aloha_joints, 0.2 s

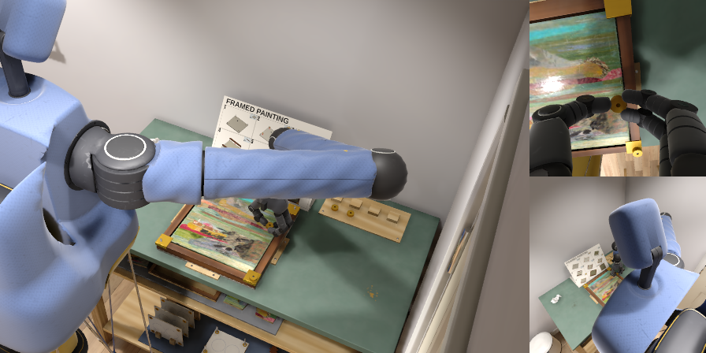R joints 86 62 -118 119 -63 -17 -115, 550 -388 91, 0 0 -100, -19 -98 0, 14, tips 0 -21 159, 15 15 160, -15 15 160. Torso joints 927. Base. Camera -646 -861 1571, 66 28 -70, 43 -90 5
[1.508, 1.078, -2.063, 2.085, -1.102, -0.291, -2.000, 0.09, 0.000, -0.021, 0.159, 0.015, 0.015, 0.160, -0.015, 0.015, 0.160, 0.927, 0.000, 0.000, 0.000]

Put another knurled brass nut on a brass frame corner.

[1.508, 1.035, -2.086, 2.148, -1.100, -0.330, -2.131, 0.00, 0.000, -0.017, 0.157, 0.015, 0.011, 0.159, -0.015, 0.013, 0.159, 0.928, 0.000, 0.000, 0.000]
